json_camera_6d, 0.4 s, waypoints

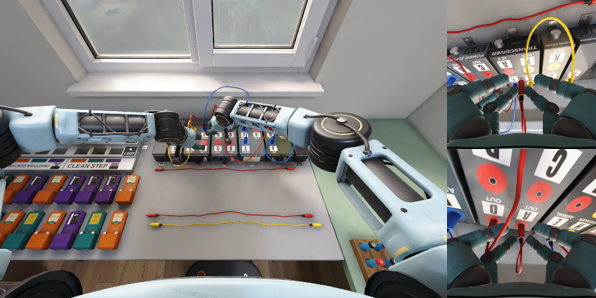R -17 -90 751, -14 13 98, -96 24 -17, 32, tips 19 -24 109, 19 24 109, -19 16 131, -19 -16 131. L -127 -26 657, 7 13 99, -98 -15 9, 32, tips 19 24 109, 19 -24 109, -19 -11 132, -19 12 132. Base. Head 0 53. Camera 636, 0 -60 -80
{"right": {"position": [-0.017, -0.090, 0.751], "rotation": [0.258, 0.962, -0.092, -0.956, 0.241, -0.170], "gripper": 0.032, "thumb": [0.019, -0.024, 0.109], "index": [0.019, 0.024, 0.109], "middle": [-0.019, 0.016, 0.131], "ring": [-0.019, -0.016, 0.131]}, "left": {"position": [-0.127, -0.026, 0.657], "rotation": [-0.162, 0.980, -0.116, -0.984, -0.152, 0.092], "gripper": 0.032, "thumb": [0.019, 0.024, 0.109], "index": [0.019, -0.024, 0.109], "middle": [-0.019, -0.011, 0.132], "ring": [-0.019, 0.012, 0.132]}, "base": [0.000, 0.000, 0.000], "head": [0.001, 0.925]}

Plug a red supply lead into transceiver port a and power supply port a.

{"right": {"position": [-0.010, -0.092, 0.754], "rotation": [0.524, 0.852, -0.007, -0.793, 0.485, -0.368], "gripper": 0.032, "thumb": [0.019, -0.024, 0.109], "index": [0.019, 0.024, 0.109], "middle": [-0.019, 0.016, 0.130], "ring": [-0.019, -0.016, 0.131]}, "left": {"position": [-0.127, -0.026, 0.657], "rotation": [-0.163, 0.980, -0.116, -0.984, -0.152, 0.091], "gripper": 0.032, "thumb": [0.019, 0.024, 0.109], "index": [0.019, -0.024, 0.109], "middle": [-0.019, 0.002, 0.126], "ring": [-0.020, -0.002, 0.127]}, "base": [0.000, 0.000, 0.000], "head": [0.001, 0.925]}
